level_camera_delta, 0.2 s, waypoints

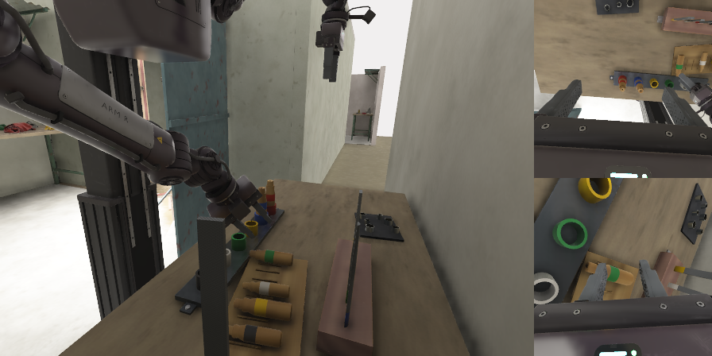R -16 285 574, 54 77 35, 74 -63 23, 43. L 176 -70 792, 0 100 0, -34 0 -94, 110. Base. Camera 379, 1 28 96, 100 -2 0

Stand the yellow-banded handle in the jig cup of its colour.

R501502477485491495500 L500500500500500500500
